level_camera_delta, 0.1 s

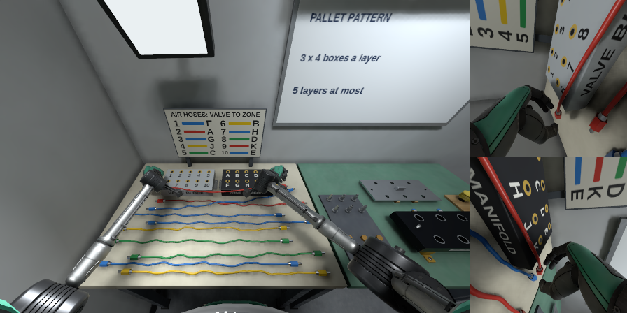R 219 559 459, 70 71 4, -5 0 100, 29, tips 15 25 124, 24 69 125, 7 69 125, -10 40 66, -21 39 60. L -386 558 456, -68 74 5, -6 1 -100, 30, tips 15 -25 124, 23 -70 125, 6 -70 125, -10 -40 66, -22 -39 59. Base. Head 0 40. Camera 616, 0 65 76, 100 0 0

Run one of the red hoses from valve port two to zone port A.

R500507502504497498499t500500500i500500500m500500500r500500500l500500500 L501507501500501503500t500500500i500500500m500500500r500500500l500500500 B500500500
